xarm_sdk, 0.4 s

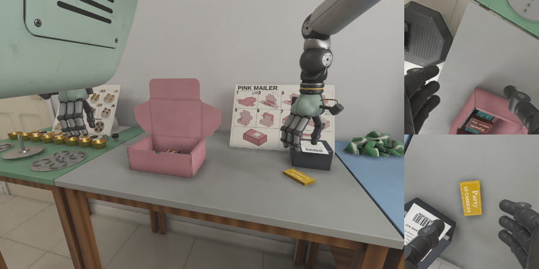R 509 -440 905, 1 0 -100, -58 82 0, 72, tips 0 -46 145, 23 44 147, 0 44 147, -23 44 147. L 429 242 951, -1 -10 -99, 96 28 -4, 85, tips 0 52 145, 23 -50 147, 0 -51 147, -23 -51 147. Base. Camera -110 -255 1121, 93 19 -31, 19 -98 -2
right.set_servo_cartesian([509.1, -439.7, 904.5, -179.8, 0.2, -144.8])
right.set_gripper_position(486)
right.move_thumb(0.0, -45.6, 145.2)
right.move_index(23.0, 44.2, 146.7)
right.move_middle(0.0, 44.1, 146.6)
right.move_ring(-23.0, 44.0, 146.8)
left.set_servo_cartesian([428.9, 242.0, 950.7, -177.9, 5.6, 106.7])
left.set_gripper_position(572)
left.move_thumb(0.0, 52.1, 144.9)
left.move_index(23.0, -50.5, 146.7)
left.move_middle(0.0, -50.5, 146.6)
left.move_ring(-23.0, -50.7, 146.7)
base.move(0.0, 0.0, 0.0)

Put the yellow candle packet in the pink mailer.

right.set_servo_cartesian([499.5, -441.3, 869.3, -179.8, 0.1, -144.3])
right.set_gripper_position(451)
right.move_thumb(0.0, -43.6, 144.7)
right.move_index(23.0, 42.7, 146.7)
right.move_middle(0.0, 42.6, 146.6)
right.move_ring(-23.0, 42.2, 146.7)
left.set_servo_cartesian([428.9, 242.2, 950.6, -177.9, 5.6, 106.7])
left.move_thumb(0.0, 51.5, 145.0)
left.move_index(23.0, -50.4, 146.7)
left.move_middle(0.0, -50.3, 146.6)
left.move_ring(-23.0, -50.3, 146.8)
base.move(0.0, 0.1, 0.0)
